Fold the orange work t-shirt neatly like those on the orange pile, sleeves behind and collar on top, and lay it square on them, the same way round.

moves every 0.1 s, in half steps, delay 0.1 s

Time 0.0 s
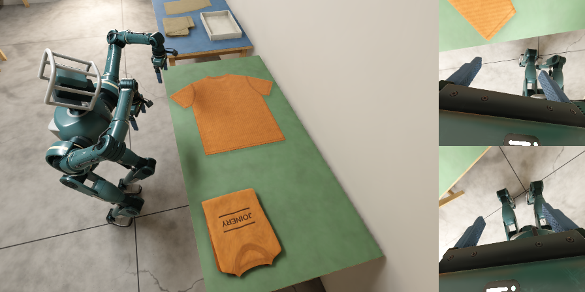C552 R412726459499600500488500401110e409684386 L429720543501600500489500401110e364686576

hold
B500502505
B499508517
B498515534
B497522549
B497527560
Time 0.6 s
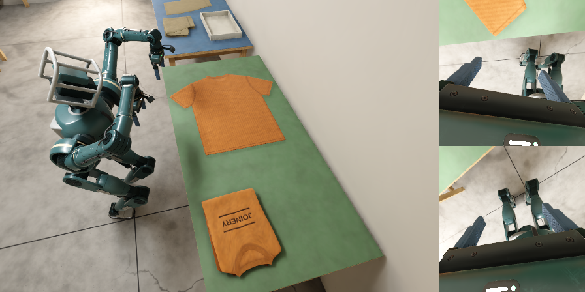C552 R412726469499600500495500400110e413684393 L422720554501600500497500400110e358686580

B496530566
B496530568
B496528564
B497524555
B498519543
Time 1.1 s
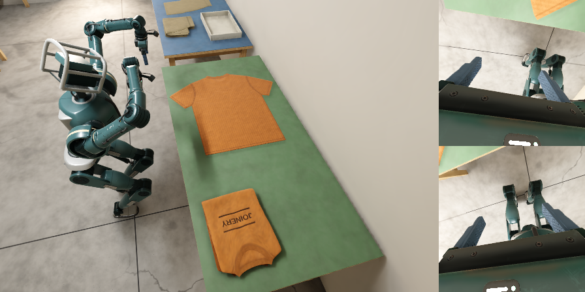C552 R405726502499600500520500402110e424684428 L395720587501600500521500402110e326686597

B499512529
B499505512
hold
hold
hold
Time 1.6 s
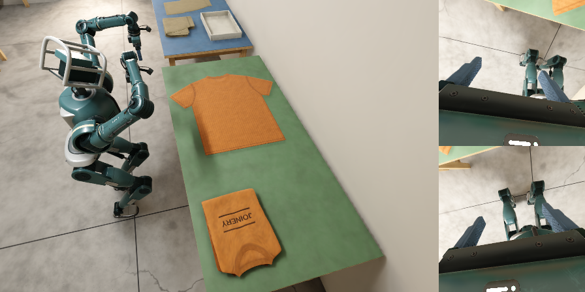C552 R401726510499600500526500404110e426684442 L385720594501600500527500404110e313686601

hold
hold
R509498485
R519498473500502498500
R522498467500504496500
R522498465
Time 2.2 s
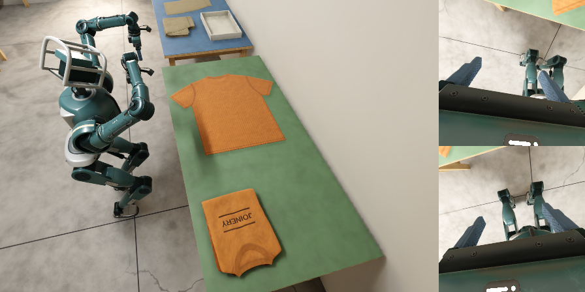C552 R403726508500600500526500403110e427685438 L385720594501600500527500404110e313686601

R524496463500502498500
R526496460500502496500
R529496454500504496500
R533496450500504496500
R535496446500504496500e501506440
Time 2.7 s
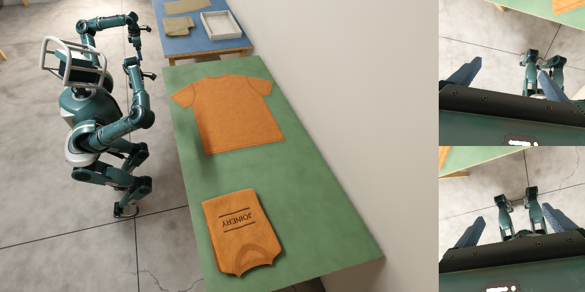C552 R410725497503600500523499403110e429686427 L385720594501600500527500404110e313686601

R537496442502504496500e496506436
R541494438502506494500e492506430
R546494431500506494500e482500425
R550494425500506494500e478504421
R552492423500506494500e478514423
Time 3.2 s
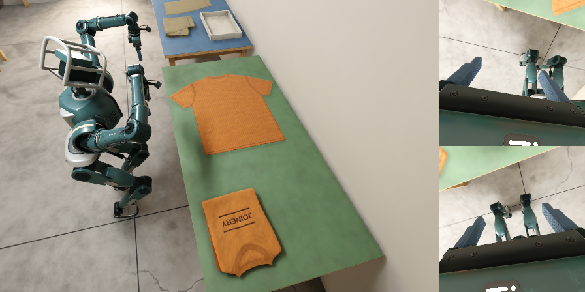C552 R421724480508600501518499402110e427688408 L385720594501600500527500404110e313686601

R553492417500506492500e470510422
R555492415500506492500e466514422
R557492413500508492500e468522428
R561492408500508494500e462520432
R561492406500508492500e462522436
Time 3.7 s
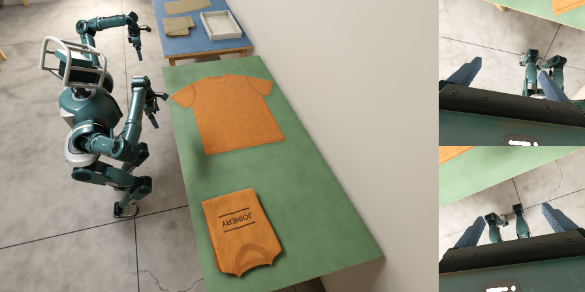C552 R435722457514599501512499401110e419692387 L385720594501600500527500404110e313686601

R559492409500506492500e469530446
R561492408500506492500e473534453
R561490408500508492500e476532459
R559490411500508492500e478530465
R557492413500508492500e480528471
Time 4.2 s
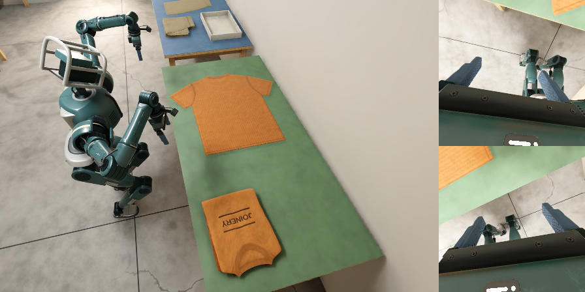C552 R451720432520598500506499400110e410700373 L385720594501600500527500404110e313686601

R555494417500506492500e483522477
R554492421500506492500e485516483
R550492425500506492500e487512487
R546494429500506494500
R542494436500506494500
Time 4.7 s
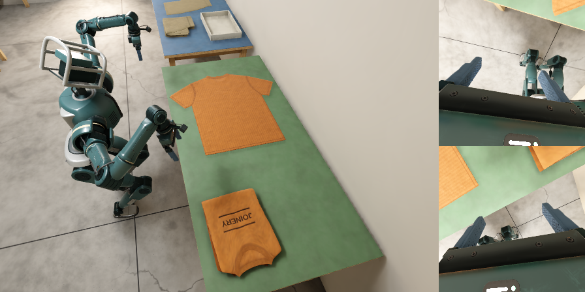C552 R466719409526596499500499400110e406706367 L385720594501600500527500404110e313686601

R541494440500506494500
R537494444500504494500
R533494450500504496500
R530496456500504496500
R528496458500504496500
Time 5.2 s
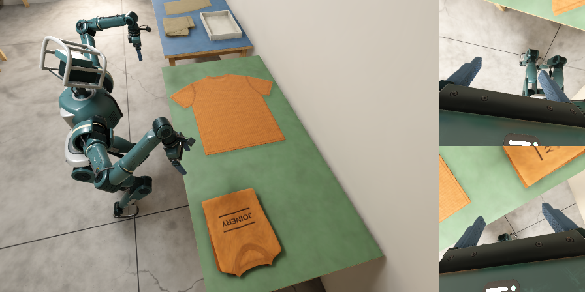C552 R476717393530595498495500400110e405708366 L385720594501600500527500404110e313686601

R526496460500504496500
R524496465500502496500
R522496467500502496500
R518498471
R511498483500502498500
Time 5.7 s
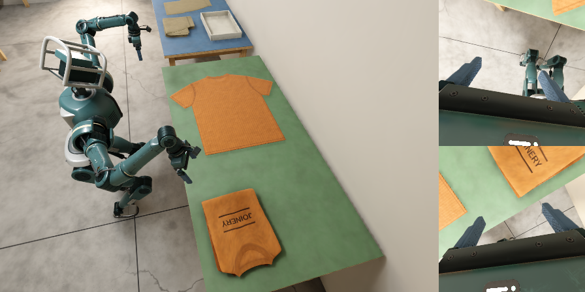C552 R483716382533594498492500400110e406707366 L385720594501600500527500404110e313686601

hold
R500500500
R500500500
hold
hold
R500500500 L498502502498500498500
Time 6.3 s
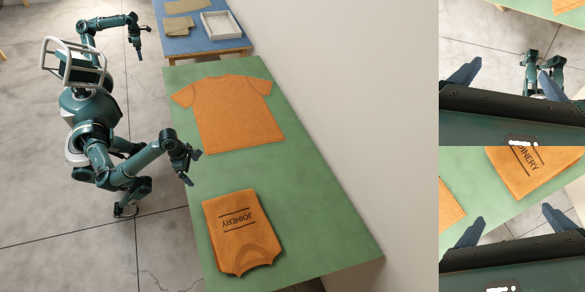C552 R484716380534594497492500400110e406707367 L385720594501600500527500404110e313686601

L496504506496498496500
L496506508494496494500e486516507
L497508510490496493500e484520507
L495510510487498491500e483530511
L497514510487498489500e481538513
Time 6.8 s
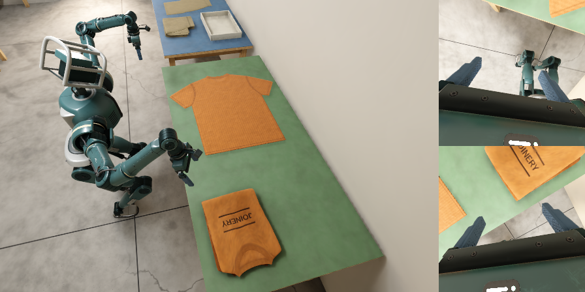C552 R484716380534594497492500400110e406707367 L384721596506600494529492405110e311690602

L499518510485496489500e483542515
L500520508481498487500e485548517
L506522506479500485500e489554519
L512524501479502485500
L518524495479504485500
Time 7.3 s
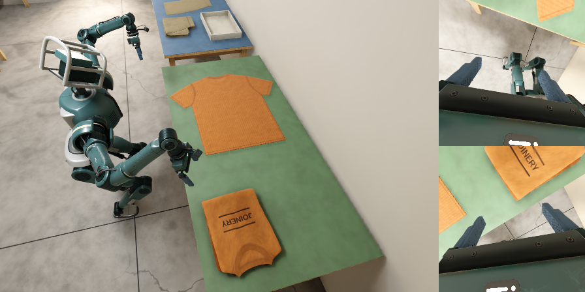C552 R484716380534594497492500400110e406707367 L385726599518596477529473408110e306702607

L525524489477506483500e509562520
L533524482477508483500e521566521
L540522472479512485500e529564520
L546516463481516485500e543556520
L553510453481520485500e553556517
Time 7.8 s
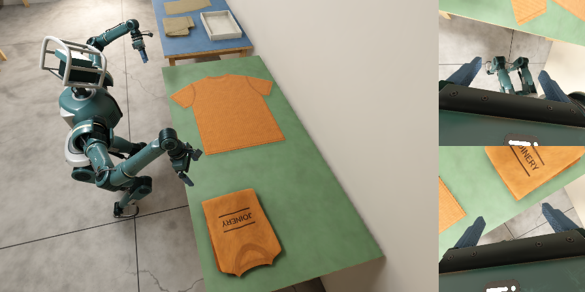C552 R484716380534594497492500400110e406707367 L393733594529585456515451414110e310719612

Re500498500 L557506445483522485500e563546514
L559502439487524487500e569534512
Re500500500 L558502435492522492500e577522508
L559516439496514502500e576508506
L553530451505506512500e576500500
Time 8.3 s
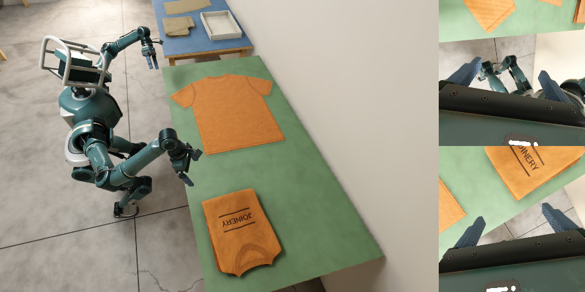C552 R484716380534594497492500400110e406707366 L409735578526576441493440420110e329731616

L548538461511500519500e568492498
L542544468515496521500e564484494
Re500498500 L540544472519494521500e560478491
Re500500500 L537542478521494519500e553472489
L531536482523492517500e549470487
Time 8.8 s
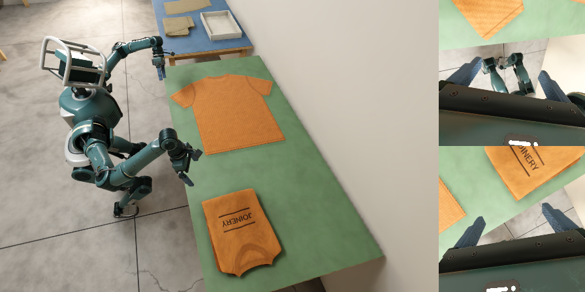C552 R484716380534594497492500400110e406707367 L422746568512586451505450413110e348728614

L527534486527492515500e547468485
L524528495527492513500e543464484
L522524501527492511500e535462484
L518520505526492507500e529464484
L516516507526492505500e525466485
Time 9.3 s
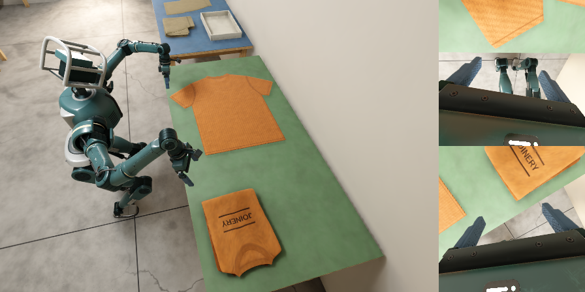C552 R484716380534594497492500400110e406707367 L429754566503597474517474405110e360719610

L515512511524492505500e523468485
L513508513522492505500e519470485
L509506514518492503500e513472487
L507504512516494501500e509478489
L507502510512496501500e508484492
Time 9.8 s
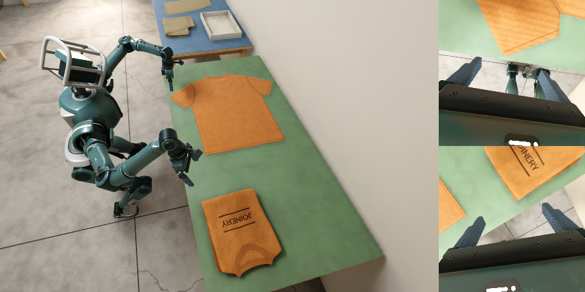C552 R484716380534594497492500400110e406707367 L432756569500600495525495403110e366710606

L504500508508498500500e506490494
L502500504504498500500
hold
hold
R503510512500498502500 L500502500
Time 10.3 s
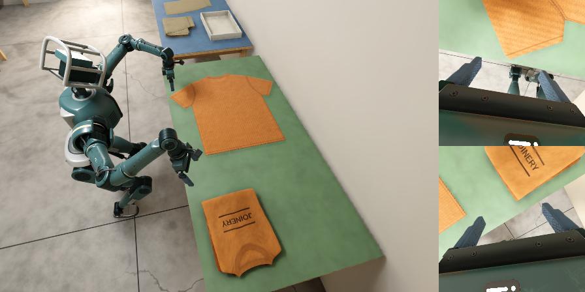C552 R484716380534594497492500400110e406707367 L433757571500600500527500404110e367708605

R503518526500496504495 L500506500500500500495
R504524534498496504500 L500508500
R504526536500496504492 L500508500500500500496
R504530542500494504500 L500510500
R505534546500494506495e510498507 L500512500500500500495
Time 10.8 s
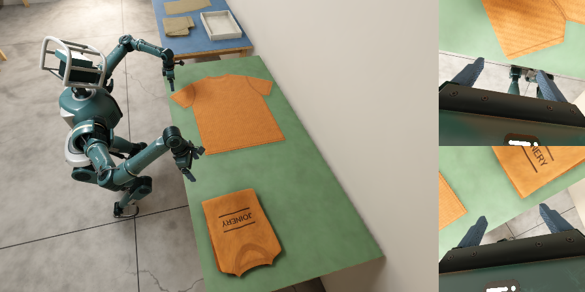C552 R485722388531595498495500400101e408708367 L433758571500600500527500404101e367708605

R505540554498494508500e513494511 L502512500
R507544558498494508494 L502514500500500500494
R508550566500492508500 L502516500
R508552572500490508494 L502516500500500500493
R506556578501490510500 L502516500
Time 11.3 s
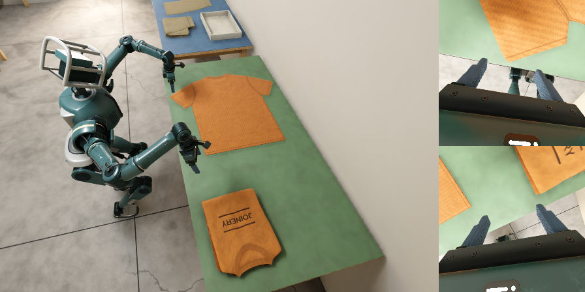C552 R487733403524597499502499400085e412708371 L433762571500600500527500404086e367710605

R509558582499490510493 L502520500500500500493
R509560584499490510500 L502520500
R509562584501490510493 L502518500500500500494
R509560582501490510500 L500518500
R509558582501490510495 L502520500500500500494
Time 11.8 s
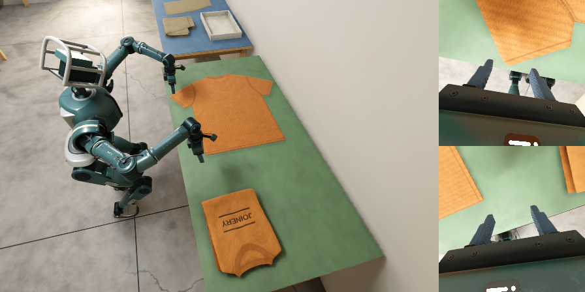C552 R490750426515599500511498401070e422709380 L434767571500600500527500404070e368712605

R508556578499490510500e535502554 L502518500
R508554574498490508495e533506554 L502516500500500500495
R508548566500492506500e529514548 L500516500
R507544562500492506496e527518549 L502514500500502500496
R505538554500492506500e523516545 L502512500
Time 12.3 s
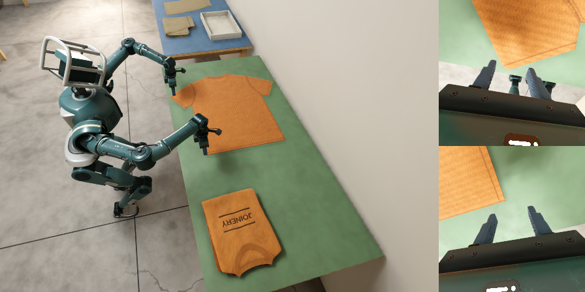C552 R492764446507600500520499402056e432712395 L434772571500600500527500404055e369713605

R505534550500494506497e518514543 L502512500500500500497
R504530542500496506500e516510541 L500510500
R504528538500496506500 L500508500
R504524532500496504500 L500508500
R504520528500496502500 L500506500
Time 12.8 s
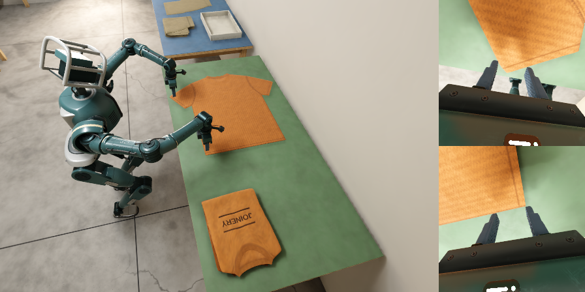C552 R493773458501600500525500403053e437716407 L434775571500600500526500403052e369714605

R501512516
R500504506500498500497 L500502500500500500497
R500500500500500500500
L500500500
hold
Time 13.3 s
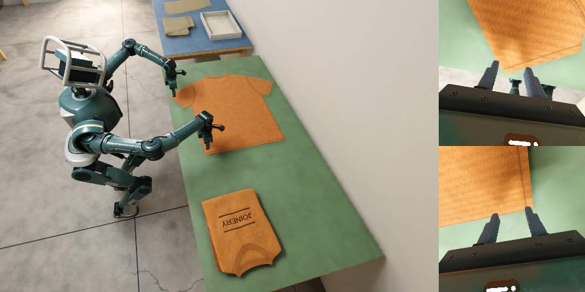C552 R494775461500600500526500403050e438717411 L434775571500600500526500403049e369715605

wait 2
R500504498 L500504500
R500508498 L500510500
R500516498 L500516502
R500520498 L502518502
R500520496 L502520502
R502518496 L502520502
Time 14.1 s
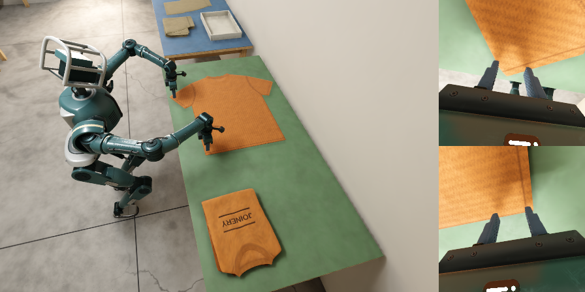C552 R494778460500600500526500403050e438719410 L435778571500600500526500404049e369716605

R502516498 L500516502
R500512500 L500510500
L500506500
R500502500
hold
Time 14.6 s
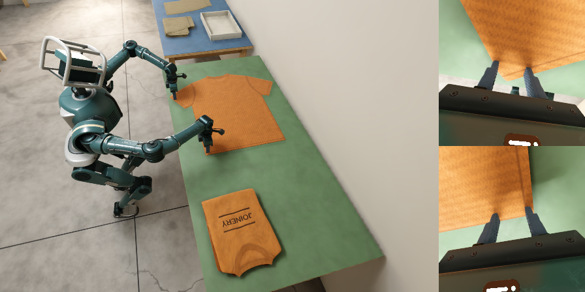C552 R494782460500600500526500403050e438720410 L435782571500600500526500404049e370718606

hold
R500504500 L500504500
R500508500 L500506500
L500506500
hold
